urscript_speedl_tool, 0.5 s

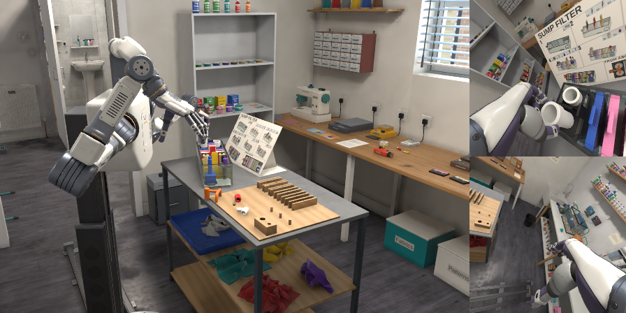R -152 343 1160, 0 100 0, 100 0 0, 96, tips 15 -12 123, 21 106 124, 4 106 125, -13 107 122, -28 104 102. L -187 662 2387, -1 100 0, -51 0 -86, 31, tips 15 -15 124, 16 -77 125, 7 -45 62, -10 -43 56, -22 -41 51. Base. Camera 869, 0 33 95, 100 1 0

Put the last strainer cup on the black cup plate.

speedl(in_tool([0.000, 0.000, 0.000, 0.00, 0.00, 0.00]), a=5) # right
rq_move(0) # right
set_thumb([0.000, 0.000, 0.000]) # right
set_index([0.000, 0.000, 0.000]) # right
set_middle([0.000, 0.000, 0.000]) # right
set_ring([0.000, 0.000, 0.000]) # right
set_little([0.000, 0.000, 0.000]) # right
speedl(in_tool([0.000, 0.000, 0.031, 0.00, -0.01, 0.00]), a=5) # left
rq_move(213) # left
set_thumb([0.000, 0.000, 0.000]) # left
set_index([0.000, 0.000, 0.000]) # left
set_middle([0.000, 0.000, 0.000]) # left
set_ring([0.000, 0.000, 0.000]) # left
set_little([0.000, 0.000, 0.000]) # left
set_base([0.000, 0.000, 0.000])
